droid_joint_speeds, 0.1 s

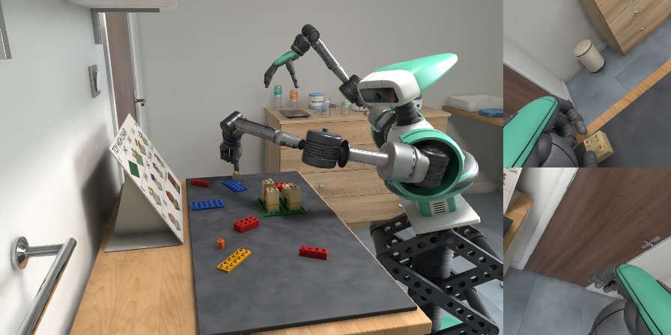R joints 142 54 -76 87 -92 103 -148, 541 -278 312, 0 -1 -100, 100 0 0, 96, tips 15 -12 123, 21 106 124, 4 106 125, -13 107 122, -28 104 102. L joints 119 16 -97 52 125 -65 -43, 674 -3 44, 0 0 -100, -27 96 0, 12, tips 17 -28 107, 18 -66 108, 7 -44 74, -10 -40 66, -22 -39 59. Torso joints 121. Base. Camera 391 1316 513, 16 -93 -32, -99 -17 -1

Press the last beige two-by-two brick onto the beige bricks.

[0.00, 0.00, 0.00, 0.00, 0.00, 0.00, 0.00, 0.00, 0.000, 0.000, 0.000, 0.000, 0.000, 0.000, 0.000, 0.000, 0.000, 0.000, 0.000, 0.000, 0.000, 0.000, 0.000, -0.04, 0.00, 0.00, 0.01, -0.02, 0.03, -0.01, 0.88, 0.000, 0.000, 0.000, 0.000, 0.000, 0.000, 0.000, 0.000, 0.000, 0.000, 0.000, 0.000, 0.000, 0.000, 0.000, 0.000, 0.000, 0.000, 0.00]
